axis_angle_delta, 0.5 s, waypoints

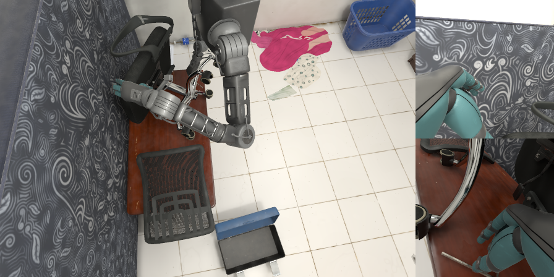R 90 -129 421, -7 13 -99, 88 48 0, 13, tips 15 27 127, 24 72 129, 5 39 108, -10 41 62. L 418 252 1070, 2 -66 -75, -89 33 -31, 96, tips 15 12 123, 21 -106 124, 4 -106 125, -13 -107 122. Base. Camera 322 795 1839, -12 -32 -94, -95 32 1

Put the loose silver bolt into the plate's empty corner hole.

right position: 0.0 0.0 0.0; gripper: 7.2; thumb: 0.1 -4.0 -0.5; index: -0.9 3.4 -0.6; middle: 0.1 0.4 -3.4; ring: 0.0 -0.1 0.4
left position: 0.0 0.0 0.0
base: 0.0 0.0 0.0
